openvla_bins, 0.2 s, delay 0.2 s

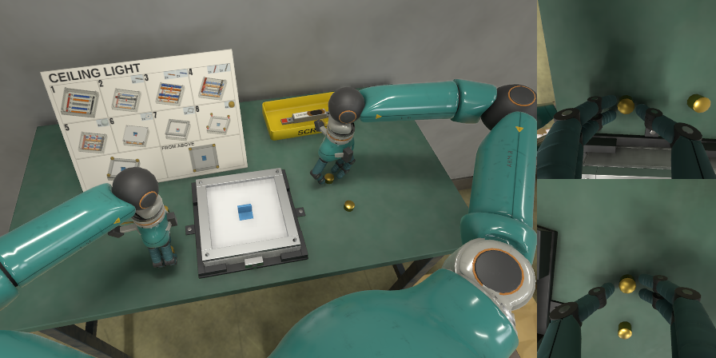R 156 -10 891, 0 59 81, 85 -43 31, 33, tips 0 -25 146, 12 25 147, -12 25 147. L -223 151 767, -2 58 82, -21 -80 56, 25, tips 0 21 144, 12 -21 146, -12 -21 146. Base. Camera 738, 1 -59 -81

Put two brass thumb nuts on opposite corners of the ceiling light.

128 128 128 128 128 128 62 128 129 128 128 126 128 128 126 128 128 128 128 128 128 128 61 128 126 128 128 130 128 128 130 128 128 128 128
